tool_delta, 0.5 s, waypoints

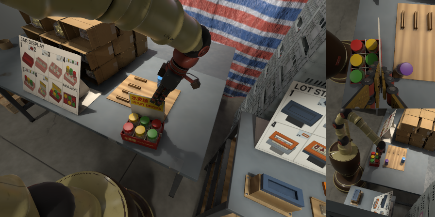R -7 435 421, -36 93 10, 29 1 96, 2. Base. Camera 632, 3 76 65, 100 -4 0

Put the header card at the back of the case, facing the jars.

R486499533500500500498
